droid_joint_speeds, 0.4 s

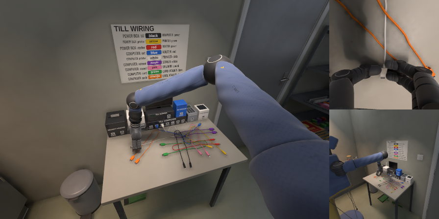R joints 100 21 -119 94 -58 10 -18, 795 -22 806, -1 12 -99, -100 -3 1, 8, tips 0 -18 158, 15 10 160, -15 15 160. Torso joints 662. Base. Head -17 32. Camera 143 -30 1499, 81 -25 -54, -29 -96 0

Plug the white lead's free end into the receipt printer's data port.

[0.01, 0.00, 0.00, 0.01, -0.01, 0.01, 0.00, 1.00, 0.000, 0.000, 0.000, 0.000, 0.000, 0.000, 0.000, -0.003, -0.001, 0.000, 0.000, 0.000, 0.000, 0.00, 0.00]
